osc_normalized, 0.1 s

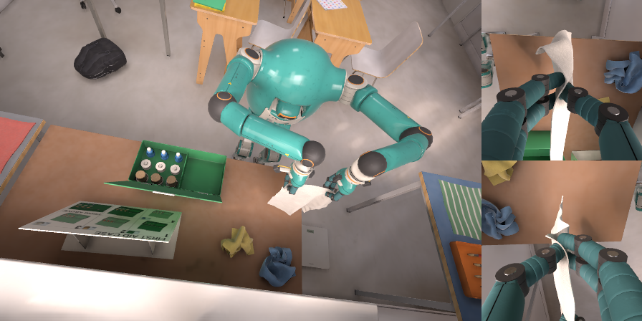R 538 -4 301, 3 13 -99, -100 1 -3, 0, tips 0 -4 146, 12 4 147, -12 5 147. L 536 149 301, 5 0 -100, 100 0 5, 0, tips 0 4 146, 12 -5 148, -12 -3 147. Base. Camera 840 -290 1028, -45 12 -89, -11 98 18

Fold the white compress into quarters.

[-0.001, 0.004, 0.003, -0.048, -0.012, 0.000, 1.00, 0.000, 0.000, 0.000, 0.000, 0.000, 0.000, 0.000, 0.000, 0.000, 0.000, 0.000, 0.000, 0.000, 0.000, 0.000, 1.00, 0.000, 0.000, 0.000, 0.000, 0.000, 0.000, 0.000, 0.000, 0.000, 0.000, 0.000, 0.000]
